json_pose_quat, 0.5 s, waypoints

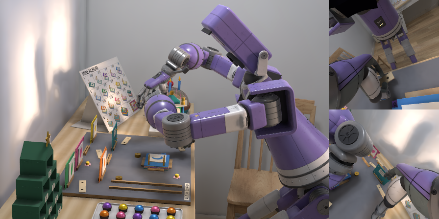R 485 -140 187, 0 0 -100, 92 40 0, 96, tips 15 -12 123, 24 106 124, 7 107 126, -10 40 66. L 363 -18 49, 0 1 -100, 95 30 0, 8, tips 17 -30 107, 18 -63 108, 7 -44 67, -10 -41 60. Base. Camera 366 1854 763, 4 -96 -28, -100 -5 6
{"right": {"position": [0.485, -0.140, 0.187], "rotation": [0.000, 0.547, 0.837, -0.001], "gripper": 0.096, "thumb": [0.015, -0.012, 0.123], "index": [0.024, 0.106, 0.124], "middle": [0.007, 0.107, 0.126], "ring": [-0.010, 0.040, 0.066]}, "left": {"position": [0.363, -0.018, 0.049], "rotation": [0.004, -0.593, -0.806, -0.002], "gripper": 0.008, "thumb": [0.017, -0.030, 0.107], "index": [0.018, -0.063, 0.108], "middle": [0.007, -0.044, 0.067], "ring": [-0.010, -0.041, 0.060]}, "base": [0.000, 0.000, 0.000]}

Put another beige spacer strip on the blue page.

{"right": {"position": [0.480, -0.104, 0.172], "rotation": [0.000, 0.537, 0.844, -0.001], "thumb": [0.015, -0.011, 0.123], "index": [0.024, 0.105, 0.124]}, "left": {"position": [0.399, 0.046, 0.073], "rotation": [0.015, -0.314, -0.949, -0.002], "gripper": 0.000, "thumb": [0.018, -0.040, 0.103], "index": [0.020, -0.053, 0.103], "middle": [0.007, -0.045, 0.063], "ring": [-0.010, -0.043, 0.056]}}
